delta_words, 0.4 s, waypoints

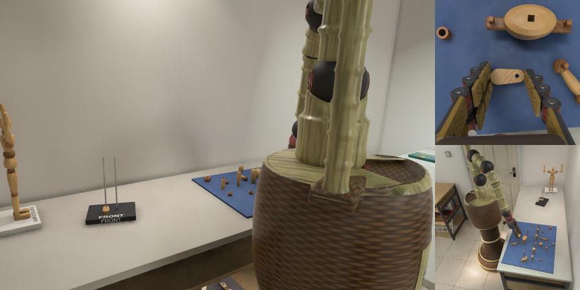R 269 475 1235, -16 93 32, 88 -1 47, 45. Base. Camera 1341, 1 24 97, 100 -3 0

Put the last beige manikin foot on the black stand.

R left 129 up 55 near 41 ccw 17 close 9 B500500500
